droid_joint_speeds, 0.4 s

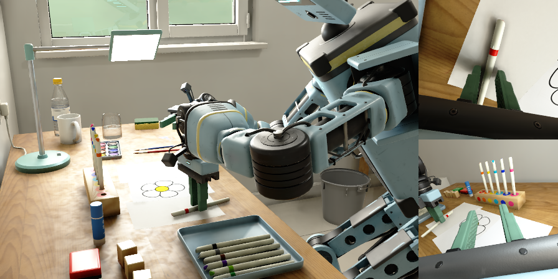R joints 61 18 -17 100 -93 54 -48, 600 -67 129, 41 91 -6, 91 -41 -1, 34. L joints 106 50 -78 113 79 -93 -81, 480 230 18, -1 -1 -100, 62 -79 0, 24. Torso joints 291. Base. Camera 363 1164 461, 9 -95 -29, -100 -9 -1

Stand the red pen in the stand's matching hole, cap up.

[0.00, 0.00, 0.00, 0.00, 0.00, 0.00, 0.00, 0.69, -0.01, 0.00, 0.00, 0.00, -0.01, 0.01, 0.00, 1.00, 0.000, 0.000, 0.000, 0.000]
